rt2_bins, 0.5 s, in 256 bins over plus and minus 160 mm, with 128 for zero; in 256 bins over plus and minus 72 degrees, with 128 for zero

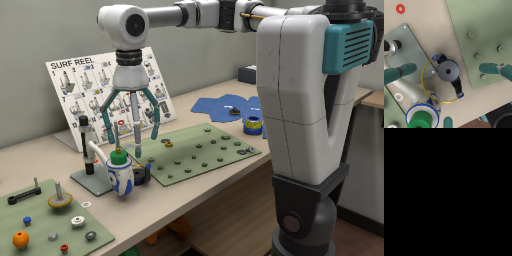R 434 81 112, 0 0 -100, -87 -49 0, 109, tips 0 -61 199, 52 30 199, -52 30 199. Camera -204 550 486, 63 -67 -39, -73 -69 1

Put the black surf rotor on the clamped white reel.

0 128 128 95 128 128 130 96 128 128 128 128 128 128 128 128 128
